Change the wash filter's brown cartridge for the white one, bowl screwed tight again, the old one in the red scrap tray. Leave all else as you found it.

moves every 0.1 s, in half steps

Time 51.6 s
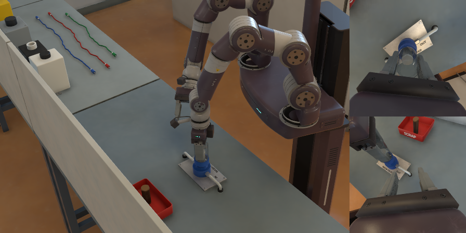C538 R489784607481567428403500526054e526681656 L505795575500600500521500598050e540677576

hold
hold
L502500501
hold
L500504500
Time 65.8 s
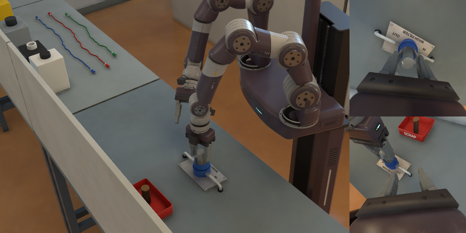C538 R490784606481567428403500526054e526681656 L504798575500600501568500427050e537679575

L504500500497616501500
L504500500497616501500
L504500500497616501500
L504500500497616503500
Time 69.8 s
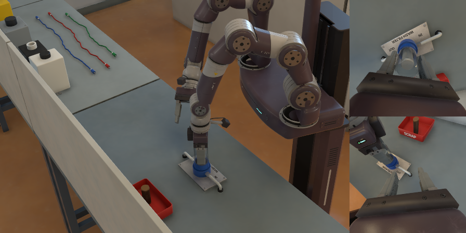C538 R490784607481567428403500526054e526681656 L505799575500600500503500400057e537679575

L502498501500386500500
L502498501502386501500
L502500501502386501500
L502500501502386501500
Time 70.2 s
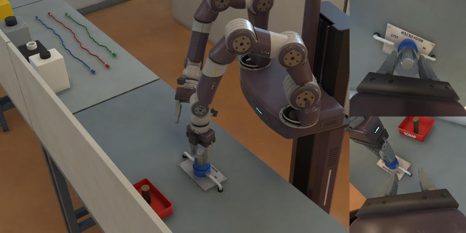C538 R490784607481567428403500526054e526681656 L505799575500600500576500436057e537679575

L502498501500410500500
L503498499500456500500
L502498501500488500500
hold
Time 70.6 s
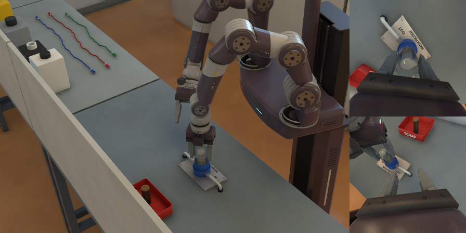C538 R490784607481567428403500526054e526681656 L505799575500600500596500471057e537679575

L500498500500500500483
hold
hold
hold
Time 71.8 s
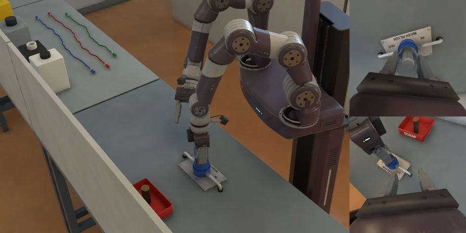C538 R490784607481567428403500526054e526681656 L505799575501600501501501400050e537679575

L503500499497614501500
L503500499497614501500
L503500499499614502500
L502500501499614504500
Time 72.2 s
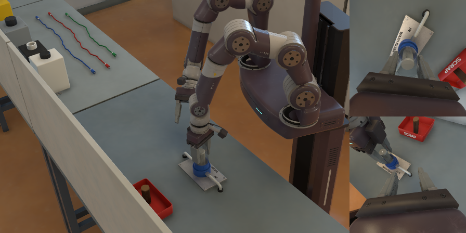C538 R489784607481567428403500526054e526681656 L505799575501600501427501432050e536680575

L502500501499616504500
L502500501499616504500
L502500501499614504500
L504500501499614504500
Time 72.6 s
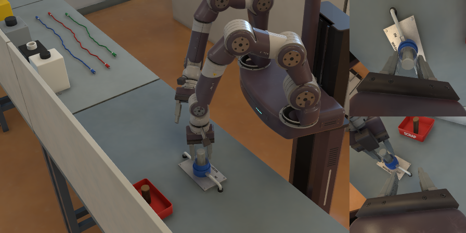C538 R489784606481567428403500526054e526681656 L505799575501600500400501509050e536680575

L504500501499614504500
L504500501500614504500
L504500501500614504500
L504500501501616503500
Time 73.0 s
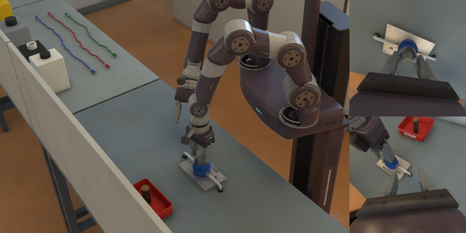C538 R489784607481567428403500526054e526681656 L505799575501600500439501579050e536680576

L504500501501592503500
L503500499499550502500
hold
hold
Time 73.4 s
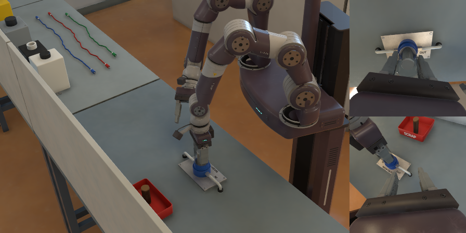C538 R489784607481567428403500526054e526681656 L505799575501600500471500596051e536680575

L504500500499512502519
hold
hold
hold
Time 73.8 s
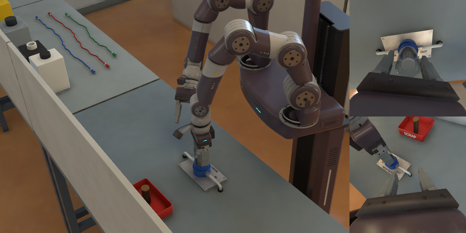C538 R490784607481567428403500526054e526681656 L505799575500600500476500597070e536680576

L500494500
L500476500
L504454501500498500500
L512426503502492501500
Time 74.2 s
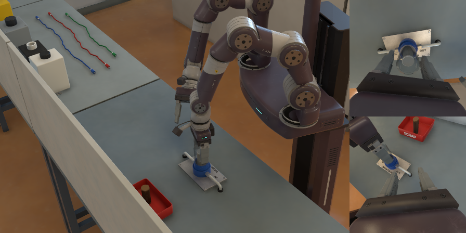C538 R489784607481567428403500526054e526681656 L505795575500600500477500597070e539676576

L523406501500486500500
L537404500501476498500
L545414501501470498500
L539436500501472498500
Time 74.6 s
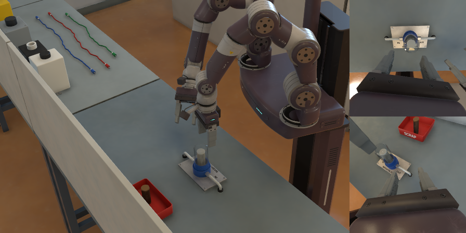C538 R490784607481567428403500526054e526681656 L511776575499600500462500592070e555664576

L528458500501480498500
L514478501
hold
hold
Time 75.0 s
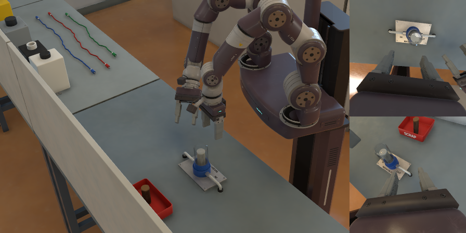C538 R490784607481567428403500526054e526681656 L515770575500600500454500589070e561661576

hold
hold
hold
hold
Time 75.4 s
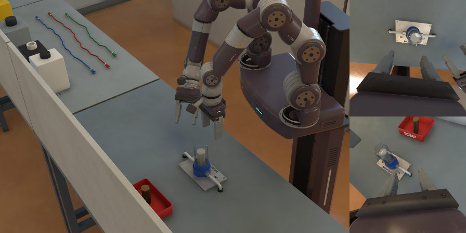C538 R490784607481567428403500526054e526681656 L515770575500600500454500589070e561661576

hold
hold
hold
hold
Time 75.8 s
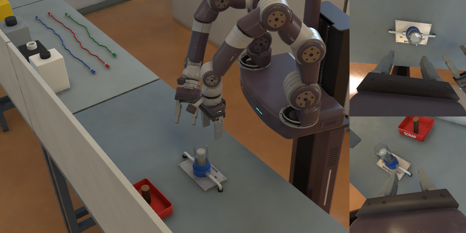C538 R490784607481567428403500526054e526681656 L515770575500600500454500589070e561661576

done
